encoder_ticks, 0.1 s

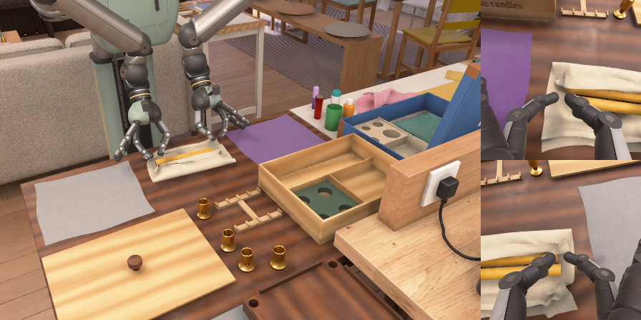R joints 113 18 -134 128 -64 -37 -64, 521 -153 859, 61 -10 -79, -17 -99 -1, 11, tips 0 -17 144, 23 103 129, 0 12 146, -23 99 133. L joints 103 14 -120 120 -66 -41 -82, 534 42 859, 63 -7 -77, -10 -100 0, 7, tips 0 14 144, 23 -100 131, 0 -10 145, -23 -101 131. Torso joints 677. Base. Camera 1503 -515 1505, -70 46 -55, 55 83 0
3339,2247,527,3501,1324,1622,1317,11,0,-17,144,23,103,129,0,12,146,-23,99,133,3225,2212,682,3417,1300,1585,1120,7,0,14,144,23,-100,131,0,-10,145,-23,-101,131,677,0,0,2048

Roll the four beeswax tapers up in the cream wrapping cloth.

3326,2325,598,3451,1326,1746,1214,12,0,-16,145,23,103,128,0,15,147,-23,102,129,3238,2228,720,3357,1307,1731,1066,4,0,15,144,23,-101,130,0,-10,145,-23,-102,130,678,0,0,2048
